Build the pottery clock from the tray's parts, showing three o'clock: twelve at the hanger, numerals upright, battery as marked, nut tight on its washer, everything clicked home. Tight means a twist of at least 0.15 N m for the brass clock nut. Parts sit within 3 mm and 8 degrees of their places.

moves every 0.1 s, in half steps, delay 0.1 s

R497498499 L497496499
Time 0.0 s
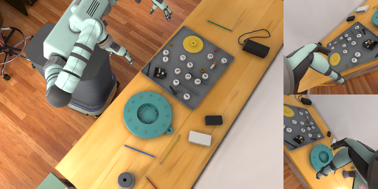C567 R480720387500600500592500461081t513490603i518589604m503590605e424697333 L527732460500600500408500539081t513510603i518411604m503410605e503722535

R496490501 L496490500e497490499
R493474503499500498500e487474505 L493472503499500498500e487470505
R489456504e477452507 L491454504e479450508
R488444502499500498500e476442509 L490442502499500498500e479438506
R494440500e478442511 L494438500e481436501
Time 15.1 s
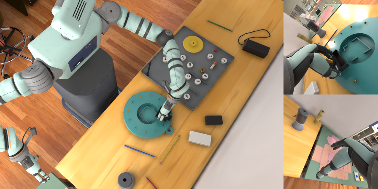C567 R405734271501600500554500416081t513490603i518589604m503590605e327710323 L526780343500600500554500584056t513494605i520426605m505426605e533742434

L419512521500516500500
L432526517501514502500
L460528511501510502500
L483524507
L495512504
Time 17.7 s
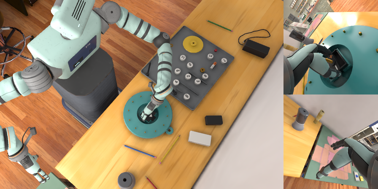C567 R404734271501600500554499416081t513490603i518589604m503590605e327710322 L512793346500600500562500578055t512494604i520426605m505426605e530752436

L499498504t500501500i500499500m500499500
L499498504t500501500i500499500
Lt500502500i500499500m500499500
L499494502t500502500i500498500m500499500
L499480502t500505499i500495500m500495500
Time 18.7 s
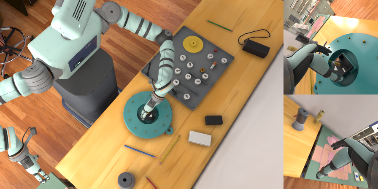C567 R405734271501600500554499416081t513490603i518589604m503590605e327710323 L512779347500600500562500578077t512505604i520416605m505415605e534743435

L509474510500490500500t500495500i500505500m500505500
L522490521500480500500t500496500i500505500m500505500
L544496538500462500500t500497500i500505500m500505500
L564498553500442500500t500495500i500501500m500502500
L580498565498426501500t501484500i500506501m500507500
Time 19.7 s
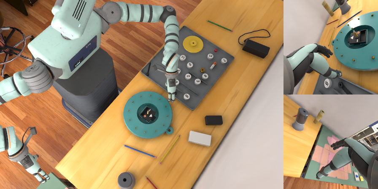C567 R405734271501600500554499416081t513490603i518589604m503590605e327710323 L547775374499600499458501591059t512496605i520425606m505424605e536733470

L594498576502414499500
L596498575500414500500
L595500573500414500500
L593500574502412499500
L594498576502412499500
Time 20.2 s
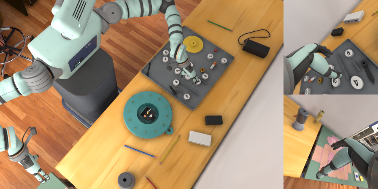C567 R405734271501600500554499416081t513490603i518589604m503590605e327710322 L570775392500600499408500540060t512497605i520425606m505424605e535728476

L596498575502412499500
L595498573502414499500
L593500574502414499500
L590506570502416499500
L585516566502420499500
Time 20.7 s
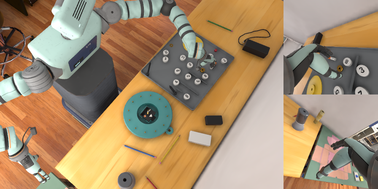C567 R405734271501600500554499416081t513490603i518589604m503590605e327710323 L597775412500600499409500459060t513497605i520425606m505424605e537728467

L567534554500436500500
L546548539500454500500
L525544522502474499500
L506530507502490499500
L498514501
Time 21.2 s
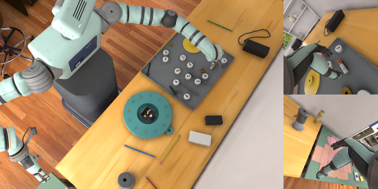C567 R405734271501600500554499416081t513490603i518589604m503590605e327710323 L611785423500600499436499423060t513497605i520425606m505424605e538733454

hold
hold
L498498501500500500500
hold
L496498499
L495504497
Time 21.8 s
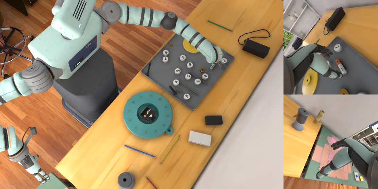C567 R405734271501600500554499416081t513490603i518589604m503590605e327710323 L611786423500600500436500423060t513497605i520425606m505424605e538734454

L495512497
L496522499
L496530501
L499526502
L498516501t500498500i500502500m500503500
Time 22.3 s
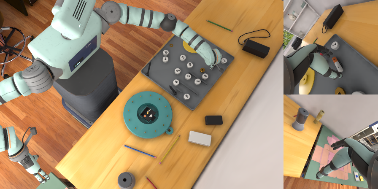C567 R405734271501600500554499416081t513490603i518589604m503590605e327710323 L610792422500600500436500423060t513497605i520425606m505424605e537737452

L496508501t500493500i500507500m500508500
L497504503t500489500i500511500m500512500
L499500502t500490500m500505500
Lt500501500i500499500m500499500
Lt500496500i500500499m500501500
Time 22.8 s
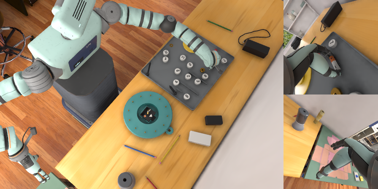C567 R405734271501600500554499416081t513490603i518589604m503590605e327710323 L610795423500600500436500423049t512493605i520431606m505431605e537738451

Lt501491499i500502499m500504499
Lt501489499i500505500m500505499
Lm500505499
Lt501489499i500507500m500507499
hold
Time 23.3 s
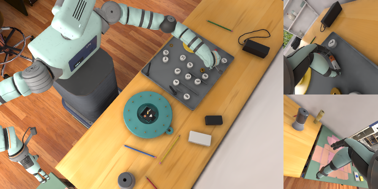C567 R405734271501600500554499416081t513490603i518589604m503590605e327710323 L610795422500600500436500423048t513491605i520431606m505431605e537738451

hold
L496498501
hold
hold
hold
L498480501
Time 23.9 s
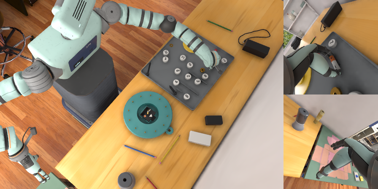C567 R405734271501600500554499416081t513490603i518589604m503590605e327710323 L610795422500600500436500423048t513491605i521431605m505431605e537738452

L496460499500502500500
L483434490500514500500
L464418477500528500500
L442416462500550500500
L421426447501568502500e495462566
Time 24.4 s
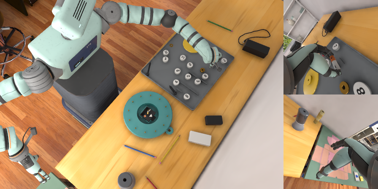C567 R405734271501600500554500416081t513490603i518589604m503590605e327710323 L605780418501600500425500434047t513491605i521431605m505432605e538731463

L406452437501580502500
L398478431501586502500
L397492429501588502500
L397496427499590502500
L397498427499590502500
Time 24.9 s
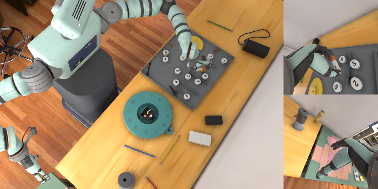C567 R405734271501600500554500416081t513490603i518589604m503590605e327709322 L579772400501600501400501506047t513491605i521431605m505432605e536728475

L397498429499590502500
L397498429499590502500
L397498427499590502500
L397498427498590501500
L397498427498588501500
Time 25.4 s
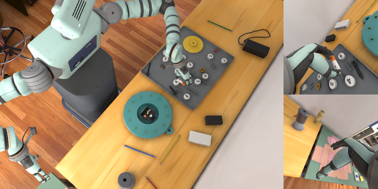C567 R405734271501600500554499416081t513490603i518589604m503590605e327709322 L551772380500600501438500579047t513491604i521431605m505432605e536732472

L397496427499588502500
L397496429499590502500
L397498429498590501500i498506499
L399498428498588501500
L407496434499582502500
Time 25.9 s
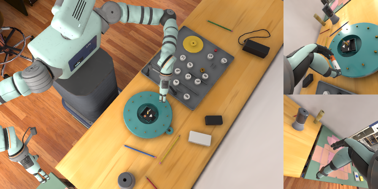C567 R405734271501600500554499416081t513490603i518589604m503590605e327709323 L524772361501600500517500599047t513491604i520431605m505432605e537738452

L418498444499570502500
L441512460498550501500
L465530479500530500500
L483548492500514500500
L496558499
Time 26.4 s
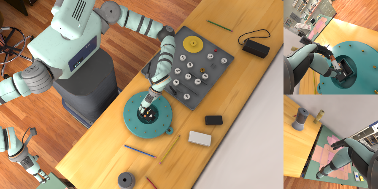C567 R405734271501600500554500416081t513490603i518589604m503590605e327709323 L507779349500600500563500578047t513491604i520431605m505432605e533744437

L501548504
L499530502
L499514502
hold
hold
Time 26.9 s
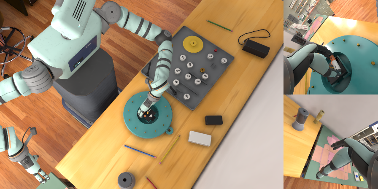C567 R405734271501600500554500416081t513490603i518589604m503590605e327709323 L507787349500600500563500578047t513491604i520431605m505432605e532749437

hold
hold
hold
L502496501
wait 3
L499502504498498501500
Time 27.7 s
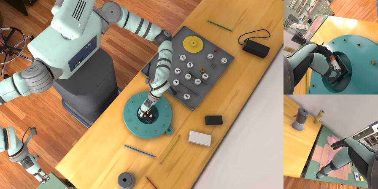C567 R405734271501600500554500416081t513490603i518589604m503590605e327709323 L508787348500600500562500578047t513491604i520431605m505432605e532749437

L501508504498496501500
L501510504
L501508502
L499506502
L499506502
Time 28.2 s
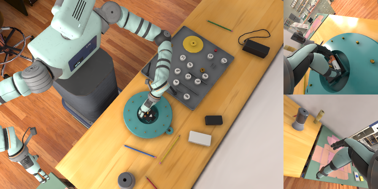C567 R405734271501600500554500416081t513490603i518589604m503590605e327709323 L508790349500600500561500579047t513491604i520431605m505432605e531751438

hold
hold
hold
L501498502
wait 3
Lt499488499i499506500m501505499
hold
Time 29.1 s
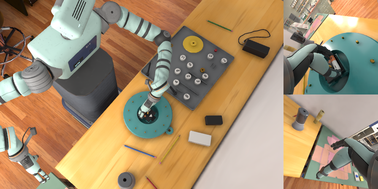C567 R405734271501600500554500416081t513490603i518589604m503590605e327709323 L508790349500600499561501579047t513492604i520431605m505433605e531751438

hold
hold
L499496502t501489499
Lt500495500i499503500m500502500
Lt500501500i500499500m499500500
Lm500499500
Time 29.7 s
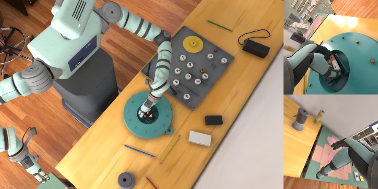C567 R405734271501600500554500416081t513490603i518589604m503590605e327709323 L508790349500600499561501579049t512493604i520431605m505432605e531751438

Lt500501500i500498500m500498500
Lt500502500i500498500m500497500
Lt500503500i500496500m500496500
Lt501505500i500495500m500494500
Lt501503500
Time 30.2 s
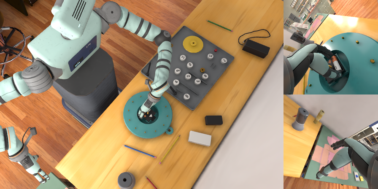C567 R405734271501600500554500416081t513490603i518589604m503590605e327709323 L508790349500600500561501579057t512496604i520427605m505427605e531751438

hold
hold
L499492502
L499486502t500499500m500501500
L498486501t500494500i500506500m500506500
L496490499t500488500i500511500m500512500
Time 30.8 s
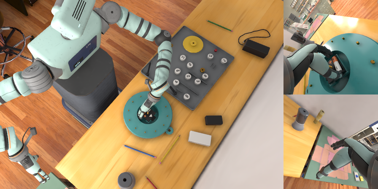C567 R405734271501600500554500416081t513490603i518589604m503590605e327709323 L508788348500600499561501579060t513497604i520425605m505425605e531750438

L493496498t500488500i500511500m500512500
L493498496t500489500i500511500m500512500
L492498494t500499500i500505500m500501500
L492498492t500495500i500499500m500498500
L490498493t501489499i500499500m500499500
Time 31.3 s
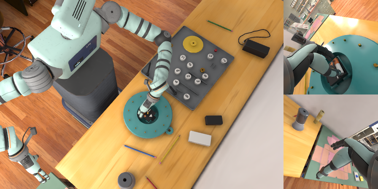C567 R405734271501600500554499416081t513490603i518589604m503590605e327709323 L506788347500600500561500579042t513493605i520439606m505438605e531749436

L490496494t501485498i500501499m500502499
L492496494
L493498496
L493502498t501485499
L496506499
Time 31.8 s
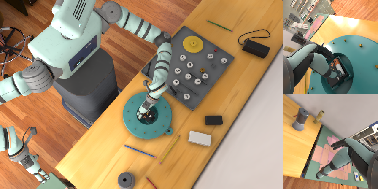C567 R405734271501600500554499416081t513490603i518589604m503590605e327709323 L505788346500600500561500579041t513493604i520439605m505439604e531750435

L496510499
L496512499
L496512499
L496514501
L498512501
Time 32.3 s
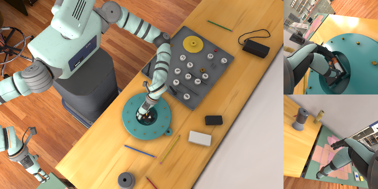C567 R405734271501600500554499416081t513490603i518589604m503590605e327709323 L505790346500600500561500579039t512491604i520439604m505439604e530751435

hold
L499512502
L499512502500500500500
hold
hold
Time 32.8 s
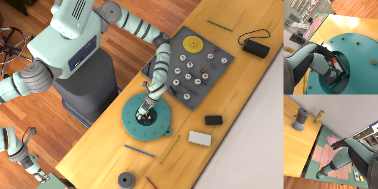C567 R404734271501600500554499416081t513490603i518589604m503590605e327709322 L505790345500600499561500579039t512490604i520438604m505438604e530751435

L499518504
L499522504
hold
L501522504
hold
hold
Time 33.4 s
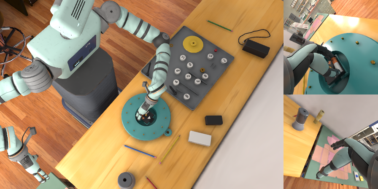C567 R404734271501600500554499416081t513490603i518589604m503590605e327709322 L505790345500600499561501579039t512489604i520437604m505437604e530751434

L501528504
L501532504
L502534506
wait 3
L504534505
L505534505
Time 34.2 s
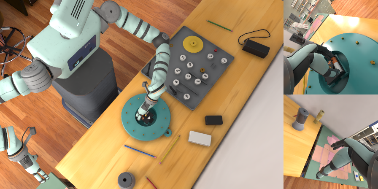C567 R404734272501600500554499416081t513490603i518589604m503590605e327709322 L505790345500600499561501580039t512489604i520437604m505437604e530751434

hold
L504534507
L503534510
L501534510
L500534506
L499534504
hold
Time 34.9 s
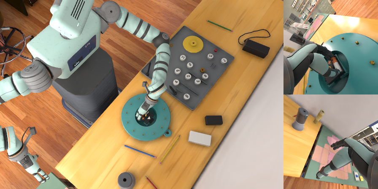C567 R404734272501600500554499416081t513490603i518589604m503590605e327709322 L504790345500600499561501580039t511488604i520437604m505437604e530751434

L501534502
hold
L505534503
L505534505
L506534507
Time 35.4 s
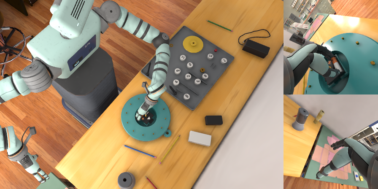C567 R404734272501600500554499416081t513490603i518589604m503590605e327709322 L504790345500600499561501579039t511489604i520437604m505437604e530751434

hold
L502534508
hold
L502534508
hold
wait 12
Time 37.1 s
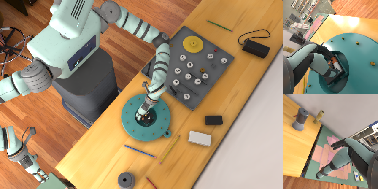C567 R404734272501600500554499416081t513490603i518589604m503590605e327709322 L504790345500600499561501579039t510488604i520437604m505437604e530751434

hold
hold
hold
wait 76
L504530507
L504516507t503491500i500502501m500502500
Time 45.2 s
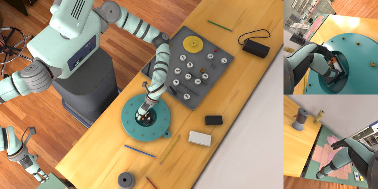C567 R404734271501600500554499416081t513490603i518589604m503590605e327709322 L504790345500600498561501579039t510488604i520437604m505436604e530751434

L502500506t503495500i500500501m500500501
L502488506t503499501i500499501m500499501
L499480504t502498500
L494482502t501494500i500503500m500503500
L494492500t501491499i499505500m500504499
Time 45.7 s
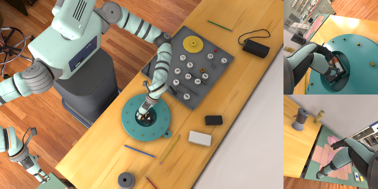C567 R405734271501600500554499416081t513490603i518589604m503590605e327710323 L505787345500600499561500579036t513484604i520436605m505436605e531749434

L492498494500504500500t500499500i500502500m500502500
L490500488t500497500i500505500m500505500
L490502488500504500500i500505500
L491502490500504500500m500505500
L493498496t500497500m500501500
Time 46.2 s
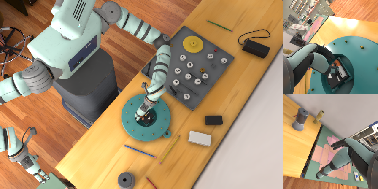C567 R405734271501600500554499416081t513490603i518589604m503590605e327709323 L502788342500600500564500577024t513479604i520443605m505442605e530749431

Lt500499500m500501500
Lt500497500i500502500m500501500
Lt499500500i501500500m500501500
Li500499500
Lt500501500i500499500
L499500502
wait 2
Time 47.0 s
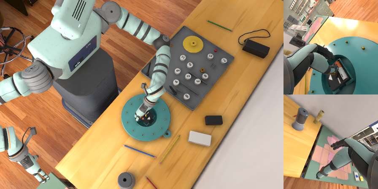C567 R405734271501600500554499416081t513490603i518589604m503590605e327709323 L502788342500600500564500577022t513478604i520444605m505443605e529749430

hold
L501506504
L504514505
L503514503
L501512502
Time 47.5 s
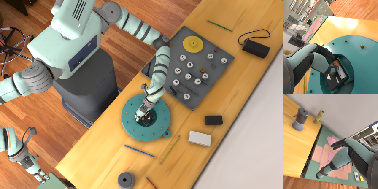C567 R404734271501600500554499416081t513490603i518589604m503590605e327709323 L502789342500600500564500577021t513477604i520444605m505443605e529750431

L501516502
L501518502
Lt499501501
L501518504t499502501
hold
hold
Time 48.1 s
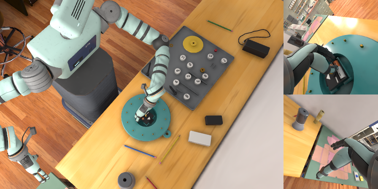C567 R404734271501600500554499416081t513490603i518589604m503590605e327709322 L502790342501600500564500577021t513477604i520444605m505443605e529750430

L501508502
L501496502
L501482502t499503501
L499462504t499503501
L497436505t500501500
L497422503t501499500
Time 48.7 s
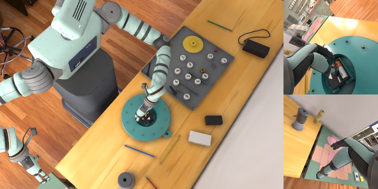C567 R405734271501600500554500416081t513490603i518589604m503590605e327710323 L503784342500600500564500577024t512480605i520444605m505443605e531746430

L499434502
L501454502
L501476502
hold
hold
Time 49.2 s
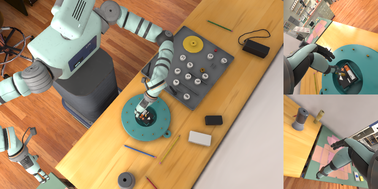C567 R405734271501600500554500416081t513490603i518589604m503590605e327709323 L502772342500600500564500577022t513478605i520444605m505443605e533740429

hold
Lt500501500i500498501
Lt499507501i499490502m499506497
Lt500517501i498482501m499516482
Lt500526499i496476499m499518468
Lt501522499i495480498m500511466
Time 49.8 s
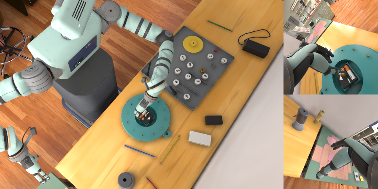C567 R405734271501600500554499416081t513490603i518589604m503590605e327709323 L502772342500600500564500577038t513493606i518426607m504459587e533740429

Lm500504479
Lt500509498i496492498m501501489
Lm501501494
hold
hold
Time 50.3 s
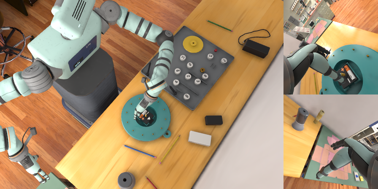C567 R405734271501600500554499416081t513490603i518589604m503590605e327709323 L502772342500600500564500577059t513510603i513413604m505463563e533740429

hold
L508498514t500495501i500506501
L519498530502500499500t500491499i500511494
L535496552t500488495i500512491
L549496573t500487488i500508488
L561498593501498502500t500489490i500504493
